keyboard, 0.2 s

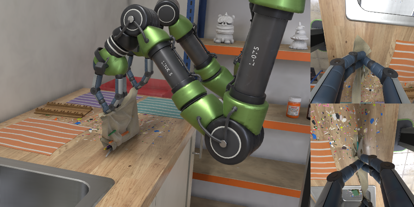R -44 238 1081, -5 100 1, 96 5 -29, 0, tips 0 -6 146, 12 4 148, -12 4 147. L -110 263 897, -4 100 1, -95 -5 30, 0, tips 0 6 146, 12 -1 146, -12 -4 147. Base. Camera 1330, 1 27 96, 100 -5 0

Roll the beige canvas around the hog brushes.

R> d9 f2 s3 L> d9 f3 s3
